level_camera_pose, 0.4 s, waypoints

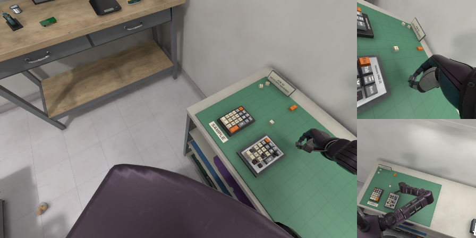R 448 527 171, 0 100 0, 43 0 90, 5, tips 12 27 104, 13 51 105, 5 37 56, -8 35 50, -18 34 45. Base. Camera 586, 0 89 46, 100 0 0
R612632293500600500543500590005t500500500i500500500m500500500r500500500l500500500 B500500500

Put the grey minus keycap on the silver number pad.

R591631284500600500482500598000t501506498i501494498
